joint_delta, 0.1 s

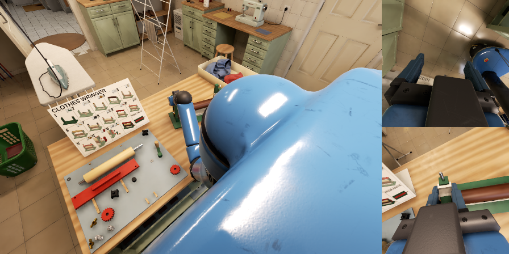R joints 40 17 101 5 -68 -6, 563 -592 1007, 64 -42 -64, -55 -83 -1, 29. L joints 62 26 71 0 -97 -62, 322 669 842, 0 0 -100, 0 -100 0, 94. Torso joints 706. Base. Head -55 51. Camera 75 -63 1627, 36 -52 -77, -82 -57 0

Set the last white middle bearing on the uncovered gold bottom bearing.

R501488482503528498491 L501500500500500499500 B500500500
